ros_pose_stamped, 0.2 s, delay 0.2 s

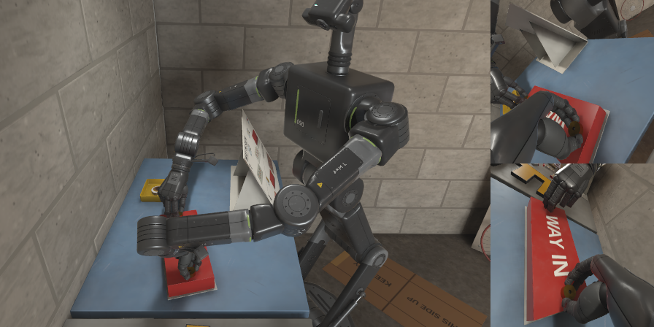R 456 -129 61, 0 0 -100, 76 65 0, 18, tips 15 30 124, 24 63 125, 6 63 125, -10 43 56, -22 42 51. L 506 118 62, -1 0 -100, 76 65 -1, 18, tips 15 -31 124, 24 -63 125, 5 -63 125, -10 -43 56, -22 -42 51. Base. Camera 707 760 750, -42 -77 -49, -88 47 3
right_pose: {position: {x: 0.4556, y: -0.1288, z: 0.0614}, orientation: {x: 0.417, y: 0.909, z: 0.000, w: 0.002}}
right_gripper: {position: 0.0177}
right_thumb: {thumb_x: 0.0150, thumb_y: 0.0302, thumb_z: 0.1238}
right_index: {index_x: 0.0244, index_y: 0.0630, index_z: 0.1250}
right_middle: {middle_x: 0.0063, middle_y: 0.0628, middle_z: 0.1252}
right_ring: {ring_x: -0.0105, ring_y: 0.0430, ring_z: 0.0556}
right_little: {little_x: -0.0222, little_y: 0.0417, little_z: 0.0506}
left_pose: {position: {x: 0.5062, y: 0.1183, z: 0.0615}, orientation: {x: -0.417, y: -0.909, z: 0.002, w: 0.004}}
left_gripper: {position: 0.0176}
left_thumb: {thumb_x: 0.0153, thumb_y: -0.0307, thumb_z: 0.1240}
left_index: {index_x: 0.0239, index_y: -0.0635, index_z: 0.1251}
left_middle: {middle_x: 0.0054, middle_y: -0.0631, middle_z: 0.1250}
left_ring: {ring_x: -0.0098, ring_y: -0.0428, ring_z: 0.0557}
left_little: {little_x: -0.0219, little_y: -0.0420, little_z: 0.0510}
base: {forward: 0.0000, left: 0.0000, turn_left: 0.000}

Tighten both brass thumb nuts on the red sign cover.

right_pose: {position: {x: 0.4553, y: -0.1283, z: 0.0614}, orientation: {x: 0.411, y: 0.912, z: 0.000, w: 0.001}}
right_gripper: {position: 0.0050}
right_thumb: {thumb_x: 0.0150, thumb_y: 0.0301, thumb_z: 0.1238}
right_index: {index_x: 0.0245, index_y: 0.0631, index_z: 0.1249}
right_ring: {ring_x: -0.0107, ring_y: 0.0432, ring_z: 0.0553}
right_little: {little_x: -0.0217, little_y: 0.0417, little_z: 0.0510}
left_pose: {position: {x: 0.5057, y: 0.1166, z: 0.0623}, orientation: {x: -0.411, y: -0.912, z: -0.001, w: 0.000}}
left_gripper: {position: 0.0048}
left_thumb: {thumb_x: 0.0153, thumb_y: -0.0306, thumb_z: 0.1240}
left_index: {index_x: 0.0239, index_y: -0.0636, index_z: 0.1252}
left_ring: {ring_x: -0.0099, ring_y: -0.0430, ring_z: 0.0554}
left_little: {little_x: -0.0214, little_y: -0.0416, little_z: 0.0510}
base: {forward: -0.0001, left: 0.0002, turn_left: 0.000}
